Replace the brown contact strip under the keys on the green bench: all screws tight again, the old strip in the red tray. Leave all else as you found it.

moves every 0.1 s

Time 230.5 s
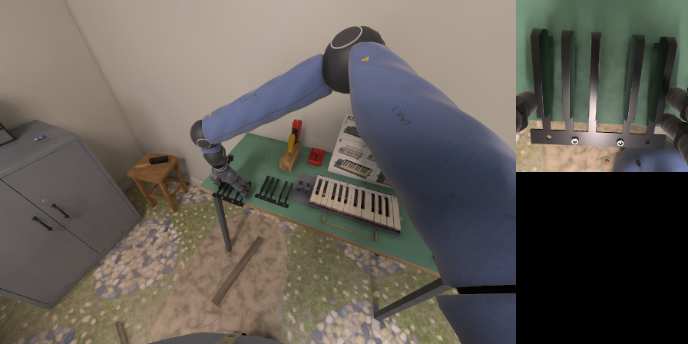C543 R467667401511597523592499460128t500423677i515573678m485573678e547527363

R498491498
R498489498
R498488497
R498490497
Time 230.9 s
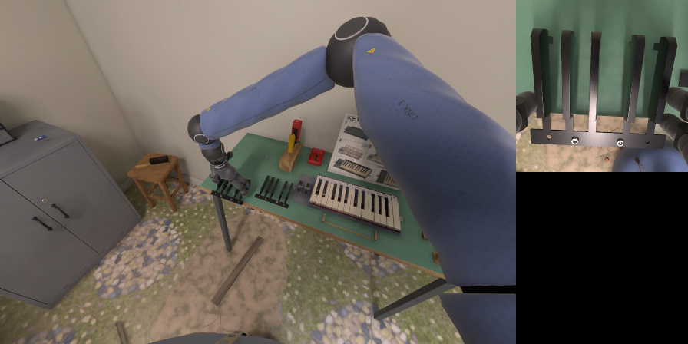C543 R467661399511597523592499460128t500423676i515573678m485573678e547523362

R498496499
hold
hold
hold
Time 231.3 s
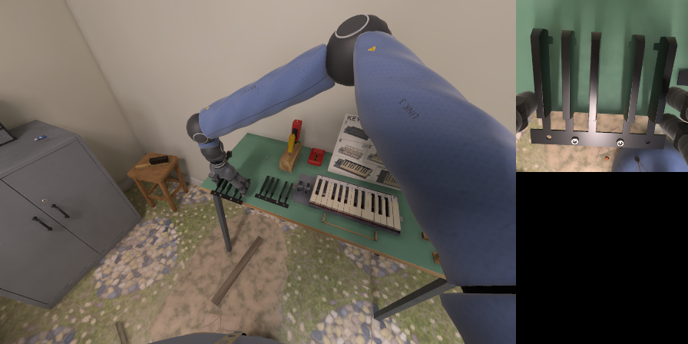C543 R467661399511597523592499460128t500423676i515573678m485573678e547523362

R509493501500507500500
R520485502500515501500
R532483503501524503500
R542485503501532503500
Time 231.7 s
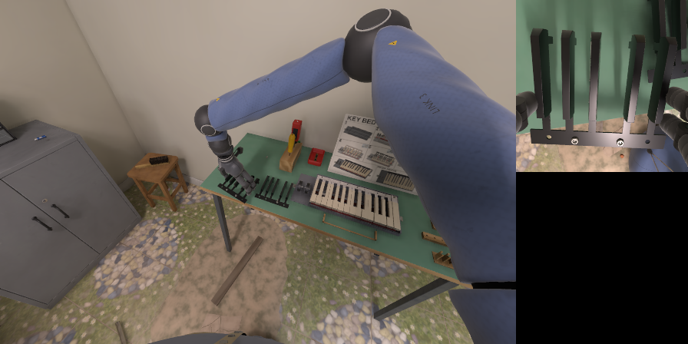C543 R478655400514597521576503436128t500423676i515573678m485573678e555521362

R546488503500534503500e538488496
R546490504500535503500e535481493
R545491503500535503500e540490494
R546492503500535503500e542489492
